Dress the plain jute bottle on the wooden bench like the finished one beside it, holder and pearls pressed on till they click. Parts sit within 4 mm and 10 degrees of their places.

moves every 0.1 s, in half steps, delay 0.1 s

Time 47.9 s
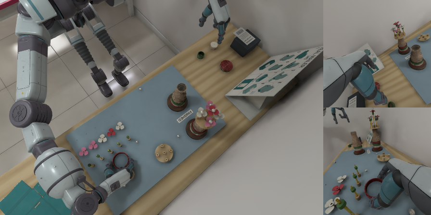C570 R454732264491579561599500515050t521509654i521604655m508554590e364692310 L555665404500600500437500578068t522502654i521382655m509446592e547653532

R529430511500504500500i501492500m500500496e500466498
R556424524500508500500m500500496e510468497
R575424536500510500500t501508500m500500496e516472498
R578424545500508500500
R573426554m500500496
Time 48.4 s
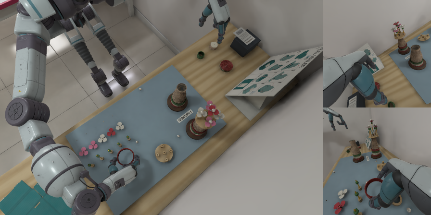C570 R464716268493579561599500510049t521509654i522603655m508554583e366685309 L554665404500600500437500578068t522502654i521382655m509446592e547653532

R568426562
R563428565500502500500e512476501
R563428567m500502499e518470500
R565428567e526470503
R567428570e532472505
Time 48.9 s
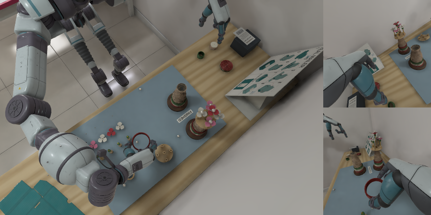C570 R481697283494579561600501508049t521509654i522604655m508554579e371678309 L554665404500600500437500578068t522502654i521382655m509446592e547653532

R565430569e534470506
R564436573e531472507
R564448579500504498500e526478505
R563462587500506498500e520488504
R562476595500508498500e512494503
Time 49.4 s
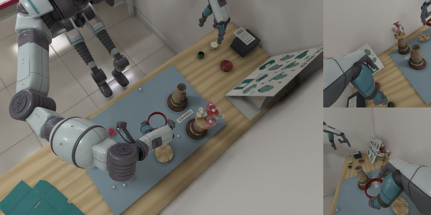C570 R498680301495579561600500508050t521509654i522604655m508556579e379671311 L555665404500600500437500578068t522502654i521382655m509446592e547653532

R560488599500510500500e510500503
R559498601502510500500e514502504
R559504601502508498500e520502504
R559510601500506498500e525502507
R556516595500506498500e529502507
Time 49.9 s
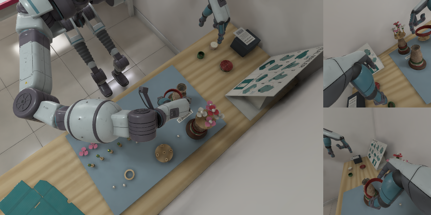C570 R514677326499579561600500501050t521509654i522604655m508556579e383670312 L554665404500600500437500578068t522502654i521382655m509446592e547653532

R542524573
R525530547
R510522519
R504508504
R500500498
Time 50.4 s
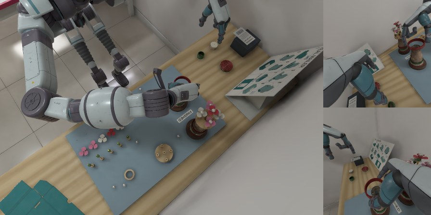C570 R524682342501579561600500498050t522509654i522604655m508556579e388672313 L555665404500600500437500578068t522502654i521382655m509446592e547653532

hold
hold
R502520498t502508500i500492500
R504542498
R502566498
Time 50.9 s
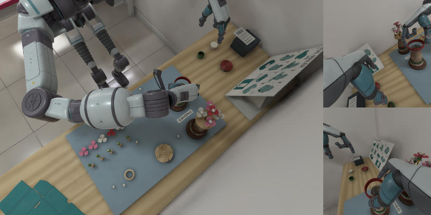C570 R524685342501579561600500498050t522509654i521604655m508556579e388673313 L554665404500600500437500578068t522502654i521382655m509446592e547653532

R502578498e490536499
R500586498
R500586500
R498582500
R500574500t499508500e492534501
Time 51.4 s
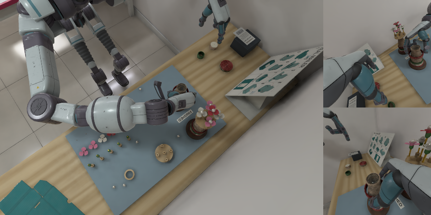C570 R524705342501579561600500498050t523509654i521604655m508556579e387683313 L554665404500600500437500578068t522502654i521382655m509446592e547653532

R500554500
R500532500
R500514500
hold
hold
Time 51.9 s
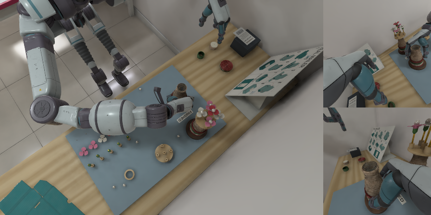C570 R524715342502579561600500498050t522509654i521603655m508556579e386689313 L554665404500600500437500578068t522502654i521382655m509446592e547653532

Rt500506500i501494500
Rt500502500i500498500
Rt500499500i500501500
hold
Rt500499500i500501500
R500498498t500499500i500501500
R499482488t500497500i500503500
R498462478496504502500t500493500i500508500m500499504
R485444468488508503500t499491500i500511500m500500507
R468442462479512506500i500509500m500500507
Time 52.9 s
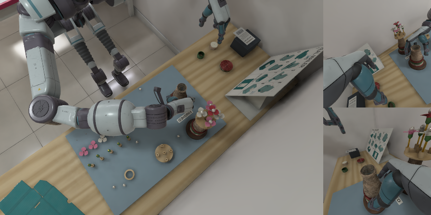C570 R524710339502580560600500496060t522503654i521611655m508555581e386687313 L555665404500600500437500578068t522502654i521382655m509446592e547653532

R450460446475516505500m500500507e442438482
R437482431475518505500m500499506e428448482
R432500420475516505500m500499505e429458484
R437502417473516507500
R447508412473516507500m500500502
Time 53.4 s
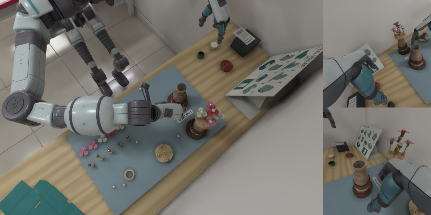C570 R510704322505591541598503482068t521498654i521618655m508554592e371674309 L554665404500600500437500578068t522502654i521382655m509446592e547653532

R460510409473516507500
R476518405473518507500e478478500
R490522402473518507500e494476501
R505526402473516507500e514482502
R512534405473516507500e524490503
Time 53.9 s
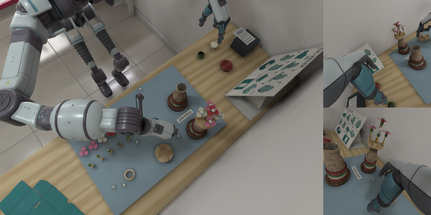C570 R503708297504598519594503467068t521498654i521618655m508554593e363668308 L554665404500600500437500578068t522502654i521382655m509446592e547653532

R516536405473516505500e528492503
R516534411473516505500
R511542439481510504500
R509542471
R503532488496502500500
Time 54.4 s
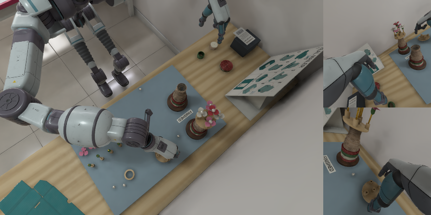C570 R505717277500600501590501456068t521498654i521618655m508554593e369667309 L554665404500600500437500578068t522502654i521382655m509446592e547653532

hold
hold
hold
hold
Rt500502500i500498500
R500502496t500506500i500495500
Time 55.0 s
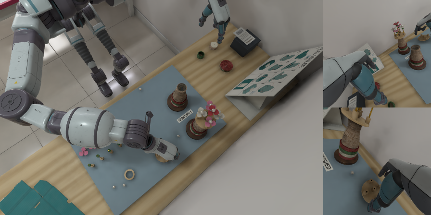C570 R505720276500600500589500455068t521498654i521618655m508554593e370669309 L554665404500600500437500578068t522502654i521382655m509446592e547653532

Rt500509500i500492500
Rt500510500i500490500
Rt500510500i500490500
Rt500510500i500490500
Rt500509500i500490500
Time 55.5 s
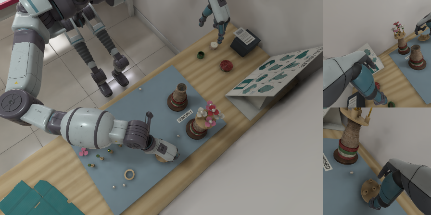C570 R505720275500600500589500455050t521509654i521606655m508554593e370669309 L554665404500600500437500578068t522502654i521382655m509446592e547653532

Rt500509500i501490500
Rt500509500i501489500
R498502500t500509500i501489500
R498512500t500509500i500494500
R500520500t500509500i501494500
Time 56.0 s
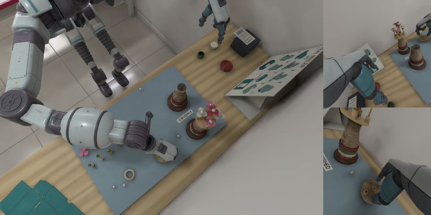C570 R505720275500600500589500455028t521524654i522590655m508554593e370669309 L555665404500600500437500578068t522502654i521382655m509446592e547653532

R500518500t501502499i501495499m500500499
Rt500500499i500498500m500500501
Rt500502500i500499500m500500501
Rt500503500i500498500m500500499
Rt500506499i500494498m500500497
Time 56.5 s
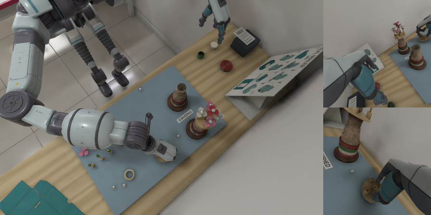C570 R505723275500600500589500455019t522530653i523584655m509554593e369670309 L555665404500600500437500578068t522502654i521382655m509446592e547653532

R500506500t500501500i500497500m500500499
R500518500t500503500i501495500m500500501
R500522500t500506501i501493501
Rt500509500i501491500
Rt499510500i500496500
